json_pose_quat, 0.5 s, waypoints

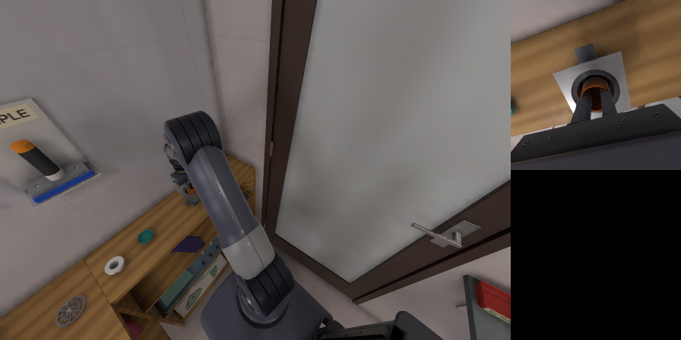R 577 -61 79, 0 0 -100, 14 -99 0, 18. Base. Camera -1 95 700, 50 -51 -70, -71 -70 0
{"arm": {"position": [0.577, -0.061, 0.079], "rotation": [0.002, 0.998, 0.071, -0.001], "gripper": 0.018}, "base": [0.000, 0.000, 0.000]}

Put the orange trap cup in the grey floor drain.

{"arm": {"position": [0.577, -0.062, 0.042], "rotation": [0.002, 0.998, 0.070, 0.001], "gripper": 0.023}}
